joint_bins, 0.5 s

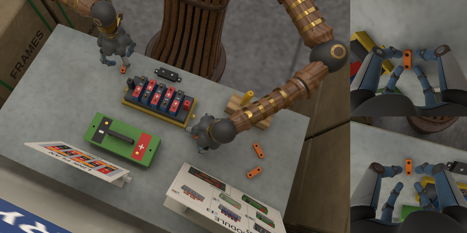R joints 50 81 -99 133 77 -90 27, 484 -144 907, 0 0 -100, 54 84 0, 53, tips 0 -36 179, 36 0 179, 0 37 179, -36 0 179. L joints 58 79 -99 96 92 -81 -42, 651 310 843, -14 -21 -97, -21 96 -18, 52, tips 0 37 177, 34 0 177, 0 -35 177, -34 0 177. Torso joints 301. Base. Camera 942 303 1897, -29 -11 -95, -38 92 0

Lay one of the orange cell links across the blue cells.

128 128 128 128 128 128 128 70 128 128 128 128 128 128 128 128 128 128 128 128 129 140 129 143 124 129 142 74 128 125 128 126 128 127 128 131 127 131 128 127 128 128 128 128
